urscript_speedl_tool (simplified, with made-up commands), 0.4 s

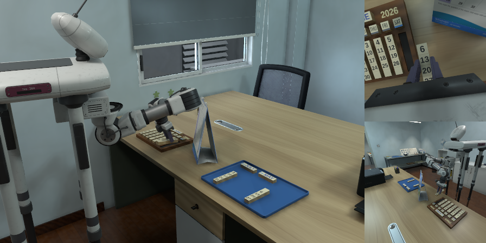R -88 725 1739, 29 94 20, 58 0 -82, 25. Base. Camera 1558, -1 34 94, 100 3 0

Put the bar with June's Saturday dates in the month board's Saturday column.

speedl(in_tool([0.095, -0.123, 0.055, 0.01, 0.26, -0.01]), a=5)
rq_move(211)
set_base([0.000, 0.000, 0.000])
